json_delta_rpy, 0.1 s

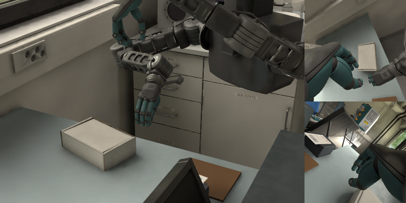R 499 4 148, 38 20 -90, 73 54 42, 21, tips 15 29 124, 21 65 125, 4 65 125, -13 65 122. L 519 -29 437, -20 26 -94, -59 74 33, 31, tips 15 -23 124, 21 -70 125, 4 -70 125, -12 -71 122. Base. Camera 1294 1048 859, -55 -71 -43, -79 62 -1

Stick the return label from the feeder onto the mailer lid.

{"right": {"position": {"x": -3.5, "y": 22.9, "z": -1.8}, "rotation": {"roll": 1.7, "pitch": -2.5, "yaw": -1.6}}}
